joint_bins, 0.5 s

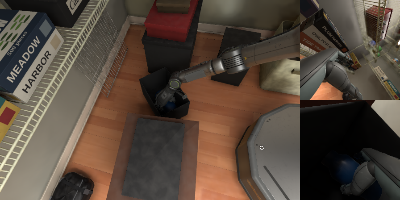R joints 5 34 42 64 -36 -51, 419 -635 34, -20 -6 -98, 97 10 -21, 69, tips 18 8 148, 25 94 149, 4 94 150, -15 97 145, -32 104 130. L joints -30 35 134 4 -3 123, 424 333 570, 62 -77 12, -78 -63 1, 114, tips 18 13 147, 25 -124 148, 5 -125 149, -15 -125 145, -33 -123 122. Torso joints 303. Camera 638 -150 1138, -10 -46 -88, -91 40 -10

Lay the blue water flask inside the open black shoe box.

98 152 217 98 92 203 234 127 117 128 128 144 128 128 145 127 128 141 128 127 139 123 128 128 128 128 128 128 255 128 128 128 128 128 128 128 128 128 128 128 128 128 128 128 128
